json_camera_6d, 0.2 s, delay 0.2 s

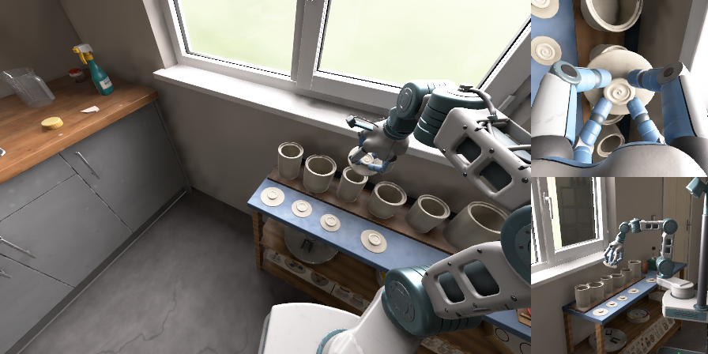R 306 -58 646, 4 32 95, 93 -35 8, 36, tips 0 -27 157, 27 0 157, 0 28 157, -29 0 157. Base. Camera 1443, 0 -68 -74
{"arm": {"position": [0.306, -0.058, 0.646], "rotation": [-0.353, -0.881, 0.316, 0.934, -0.348, 0.076], "gripper": 0.036, "thumb": [0.000, -0.027, 0.157], "index": [0.027, 0.000, 0.157], "middle": [0.000, 0.028, 0.157], "ring": [-0.029, 0.000, 0.157]}, "base": [0.000, 0.000, 0.000]}

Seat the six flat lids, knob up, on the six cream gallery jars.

{"arm": {"position": [0.254, -0.067, 0.717], "rotation": [-0.304, -0.827, 0.474, 0.953, -0.266, 0.147], "gripper": 0.021, "thumb": [0.000, -0.018, 0.153], "index": [0.013, 0.000, 0.151], "middle": [-0.003, 0.013, 0.151], "ring": [-0.013, 0.000, 0.150]}, "base": [0.000, 0.000, 0.000]}
